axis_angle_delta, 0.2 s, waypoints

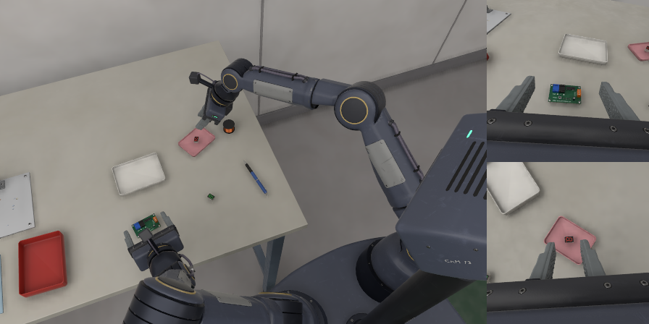R 663 106 118, 27 43 -86, 85 -53 0, 34. L 427 364 101, 89 6 -46, 7 -100 0, 90. Camera -52 321 1061, 48 -23 -85, -45 -89 -1

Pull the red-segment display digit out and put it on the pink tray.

right position: -0.2 -0.3 1.0; rotation: -0.63 -0.12 0.77 0.5
left position: 0.1 0.0 0.0; rotation: -0.97 -0.20 -0.11 0.3
